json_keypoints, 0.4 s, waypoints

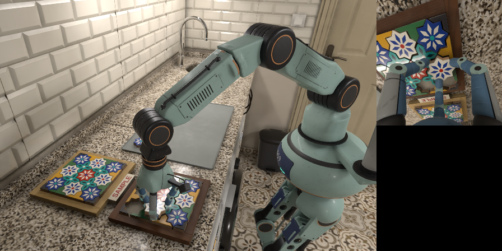R 558 308 49, 0 -1 -100, 88 47 0, 48, tips 0 -31 146, 27 16 147, -29 16 147. Base. Camera 485 795 596, -1 -86 -51, -100 0 3
{"arm": {"points": [557.7, 308.9, 169.3, 528.0, 291.8, 49.4, 587.9, 323.5, 49.2], "thumb": [0.0, -31.1, 146.4], "index": [27.2, 16.2, 146.6], "middle": [-28.6, 16.1, 146.5]}, "base": [0.0, 0.0, 0.000]}

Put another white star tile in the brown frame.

{"arm": {"points": [559.1, 308.8, 163.9, 535.9, 295.2, 44.0, 582.7, 319.9, 43.8], "thumb": [0.0, -23.2, 144.0], "index": [17.2, 9.8, 143.0], "middle": [-17.3, 10.0, 142.5]}, "base": [-0.1, 0.1, 0.000]}
